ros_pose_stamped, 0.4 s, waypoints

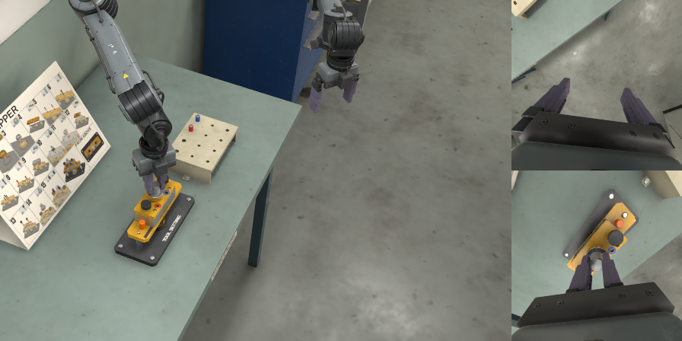R 468 -461 161, 0 0 -100, -3 100 0, 23. L 489 29 293, 0 0 -100, 0 100 0, 94. Base. Camera 1588 -898 1461, -58 38 -72, 47 88 8
right_pose: {position: {x: 0.4683, y: -0.4610, z: 0.1607}, orientation: {x: 0.014, y: -1.000, z: 0.001, w: 0.001}}
right_gripper: {position: 0.0227}
left_pose: {position: {x: 0.4895, y: 0.0286, z: 0.2926}, orientation: {x: 0.000, y: 1.000, z: 0.000, w: 0.000}}
left_gripper: {position: 0.0940}
base: {forward: 0.0000, left: 0.0000, turn_left: 0.000}

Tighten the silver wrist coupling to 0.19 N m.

right_pose: {position: {x: 0.4695, y: -0.4609, z: 0.1609}, orientation: {x: 0.023, y: -1.000, z: 0.001, w: -0.001}}
right_gripper: {position: 0.0377}
left_pose: {position: {x: 0.4899, y: 0.0286, z: 0.2931}, orientation: {x: 0.000, y: 1.000, z: 0.000, w: 0.000}}
base: {forward: 0.0001, left: -0.0002, turn_left: 0.000}
